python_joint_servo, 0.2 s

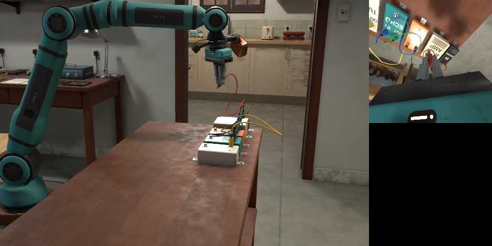R joints -33 17 76 4 81 -34, 719 441 227, 5 12 -99, -91 41 0, 10. Camera 1442 -791 452, -56 78 -26, 81 59 0
arm.servo_j([-0.570, 0.291, 1.333, 0.076, 1.406, -0.589])
arm.gripper.move(0.010)

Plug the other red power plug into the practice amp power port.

arm.servo_j([-0.578, 0.301, 1.291, 0.118, 1.293, -0.451])
arm.gripper.move(0.005)
